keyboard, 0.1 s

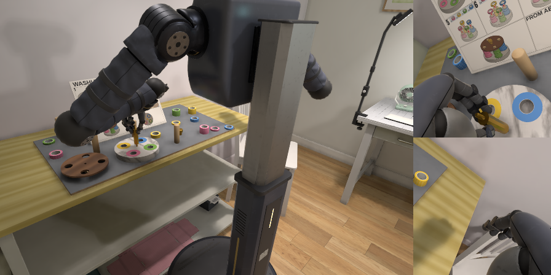R 267 290 1320, 0 100 0, -64 0 77, 96, tips 15 -12 123, 21 106 124, 4 106 125, -13 107 122, -28 104 102. L -264 443 912, -2 100 2, 93 3 -36, 11, tips 16 -35 124, 23 -63 125, 6 -60 124, -10 -43 56, -22 -42 51. Base. Camera 550, 2 45 89, 100 -4 0

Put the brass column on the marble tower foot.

L> f3 x11
